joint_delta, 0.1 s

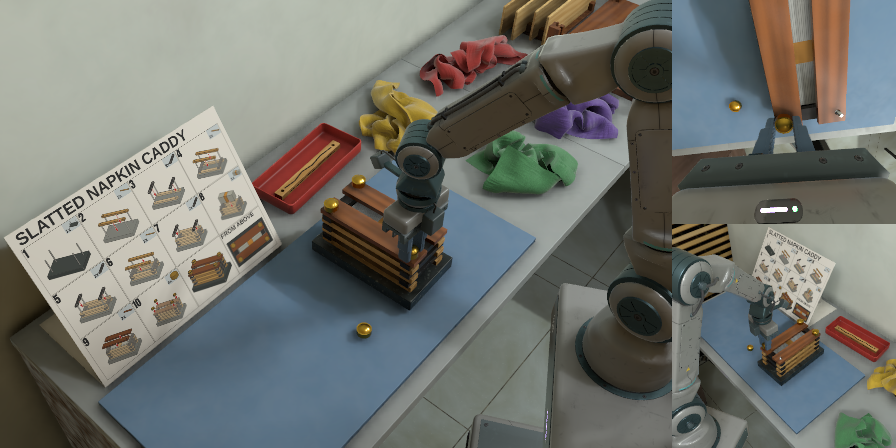R joints 31 12 21 126 -7 42 25, 431 -77 140, 1 0 -100, -50 -87 0, 24. Torso joints 502. Base. Camera 350 759 1091, 17 -66 -73, -97 -24 0

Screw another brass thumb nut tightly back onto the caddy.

R465497456502521494763476 B500500500
